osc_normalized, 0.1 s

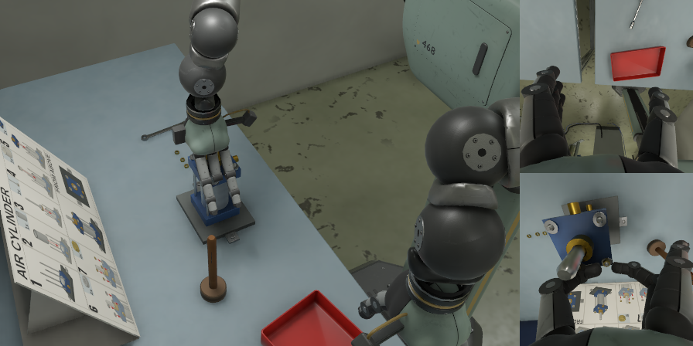R 549 -134 160, 0 0 -100, 6 100 0, 13, tips 0 -16 129, 23 94 136, 0 15 131, -23 93 138. L 537 401 340, 0 0 -100, 0 -100 0, 126, tips 0 76 145, 23 -74 147, 0 -74 147, -23 -74 147. Base. Camera 866 606 996, -35 -60 -72, -88 47 4

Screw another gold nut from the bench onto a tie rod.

[-0.002, -0.013, 0.081, 0.000, 0.000, 0.000, 0.81, 0.000, 0.000, 0.000, 0.000, -0.005, 0.007, 0.000, 0.000, 0.000, 0.000, 0.009, -0.005, 0.000, 0.000, 0.000, 0.000, 0.000, 0.000, -1.00, 0.000, 0.000, 0.000, 0.000, 0.000, 0.000, 0.000, 0.000, 0.000, 0.000, 0.000, 0.000, 0.000, 0.000, 0.000]
